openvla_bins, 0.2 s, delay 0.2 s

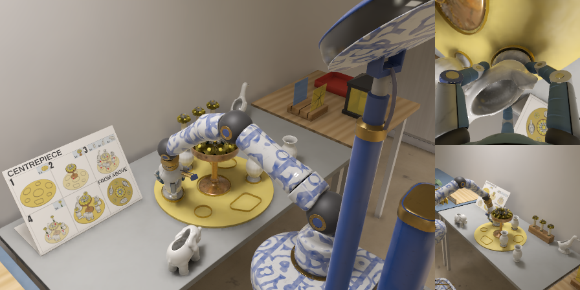R -168 148 1753, -2 54 84, -78 52 -35, 68, tips 0 -43 146, 36 21 146, -34 21 146. Base. Camera 1130, 1 -85 -53

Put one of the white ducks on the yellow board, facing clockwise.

128 128 128 128 128 128 127 129 122 129 136 131 129 118 135 130 128 128 128
